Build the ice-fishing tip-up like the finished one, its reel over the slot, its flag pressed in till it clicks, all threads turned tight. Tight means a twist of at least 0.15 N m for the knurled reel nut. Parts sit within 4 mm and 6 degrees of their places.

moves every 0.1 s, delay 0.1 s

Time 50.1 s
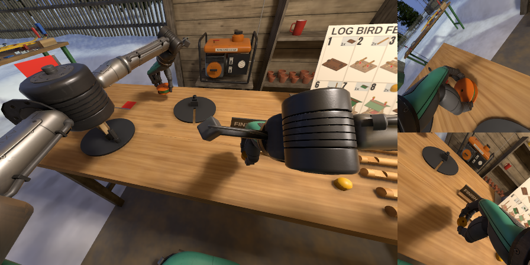C546 R527574299500600500518500598017t515533623i524566625m505565624r490543556l478542551e607525259 L455575397500600500583500444052t515486624i525421625m506418626r490458556l478458551e442531304 E511530

R523480506499473501500 L554484481500510500500
R527478507500471501500 L557483476500511500500e504491500
R527478508500472501500 L555486473500511500500e505490500
R527477509500474500500t504531485i497480493 L553487471500512500500
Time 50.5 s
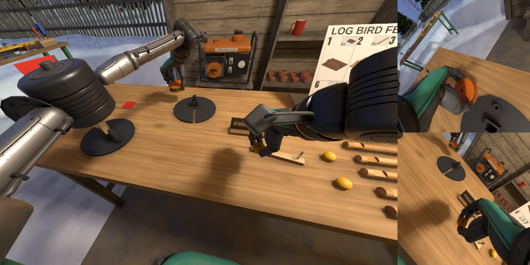C546 R535567302500600499485501599018t516533623i523566625m506565624r490543556l478542551e617527244 L474569390500600500575500434052t515486624i524421625m506418626r490458556l478458551e443528304 E511530

R529477510501475500500 L553488468499513500500
R531478510501476501500 L552489466499514500500
R533478510500476501500 L551491465499514499500
R535478511500476500500 L550492464500515499500e510494499
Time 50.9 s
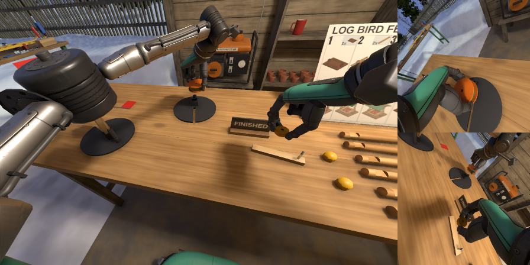C546 R548557306500600499450500587018t516533623i523566625m506565624r490543556l478542551e623528231 L497564377499600500561501421052t515486624i524421625m506418626r490458556l478458551e447526303 E511530

R539478512500476500500 L549494462500516500500e511492498
R543478514500476500500 L548495460499517500500
R548481515500475500500e497497510 L548496459499517500500
R552485517501475500500e495496515 L547498458499518500500
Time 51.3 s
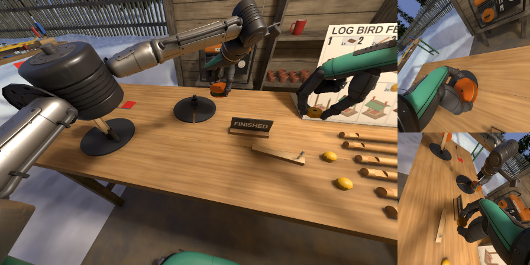C546 R567547312499600499421500561018t516533623i523566625m506565624r490543556l478542551e623528231 L521562359499600500539500408052t515486624i524421625m506418626r490458556l478458551e453524303 E511530

R553493517501477500500e494497517 L545500457500519499500
R552503516500480500500 L544501456500520499500
R543509513500485499500 L542504454499521500500
R528511509500490499500 L541506454499522500500
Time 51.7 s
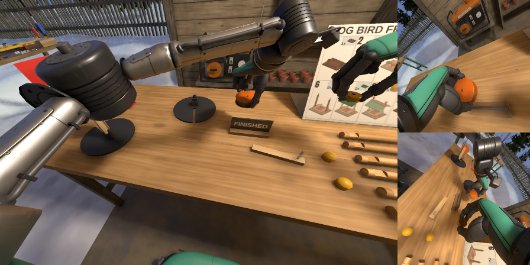C546 R586545318499600499407499536018t516533623i523566625m506565624r490543556l478542551e621527237 L538562343500600500515501401052t515486624i524421625m506418626r490458556l478458551e458524302 E511530

R515508505500495499500 L539508452500524499500e514503497
R505504502 L536511451500525499500e512503497
R501500500 L533513451500526500500
L530516452499527500500e510502497
